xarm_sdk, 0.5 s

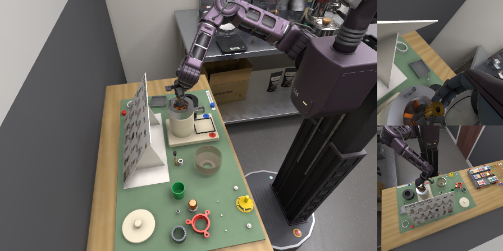R 517 -213 1038, 0 -1 -100, 14 -99 1, 16, tips 12 24 104, 20 53 105, 5 53 105, -9 36 47, -18 35 43. Base. Camera 595 539 1665, -10 -68 -73, -99 17 -2
arm.set_servo_cartesian([517.0, -212.7, 1038.2, 179.6, -0.2, 8.0])
arm.set_gripper_position(172)
arm.move_thumb(12.0, 24.4, 104.4)
arm.move_index(20.1, 53.5, 105.1)
arm.move_middle(4.9, 53.0, 105.3)
arm.move_ring(-8.8, 35.8, 46.7)
arm.move_little(-18.4, 35.2, 42.9)
base.move(0.0, 0.0, 0.0)

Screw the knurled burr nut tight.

arm.set_servo_cartesian([518.0, -212.2, 1039.5, 179.8, -0.2, 29.8])
arm.set_gripper_position(272)
arm.move_thumb(11.9, 18.6, 104.7)
arm.move_index(20.3, 59.6, 105.3)
arm.move_middle(4.9, 59.3, 105.6)
arm.move_ring(-9.0, 36.0, 46.3)
arm.move_little(-18.0, 35.2, 43.1)
base.move(-0.1, 0.1, 0.0)
